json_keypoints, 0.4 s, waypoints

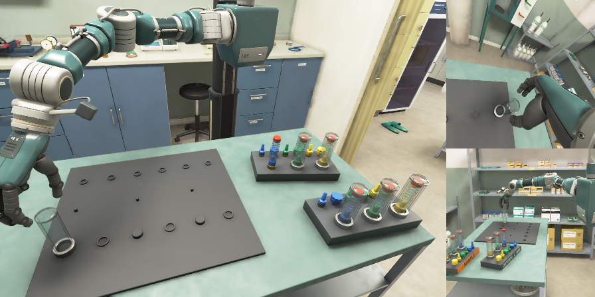R 535 -715 152, 0 0 -100, 71 -70 0, 53, tips 15 13 125, 24 81 125, 6 81 126, -10 40 66, -21 39 59. Base. Camera 952 -562 501, -72 39 -57, 45 89 4
{"arm": {"points": [534.7, -715.6, 272.1, 509.1, -689.8, 152.0, 561.4, -741.2, 152.1], "thumb": [14.8, 12.7, 124.8], "index": [23.9, 81.1, 125.5], "middle": [5.9, 81.0, 125.7], "ring": [-9.8, 39.9, 65.8], "little": [-21.5, 38.9, 59.5]}, "base": [0.0, 0.0, 0.000]}

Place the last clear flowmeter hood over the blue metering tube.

{"arm": {"points": [534.5, -715.5, 251.3, 512.8, -693.6, 131.2, 557.1, -737.2, 131.4], "thumb": [14.8, 17.7, 124.8], "index": [23.9, 76.1, 125.5], "middle": [6.0, 75.0, 125.7], "ring": [-9.8, 39.9, 65.9], "little": [-21.2, 38.9, 59.5]}}
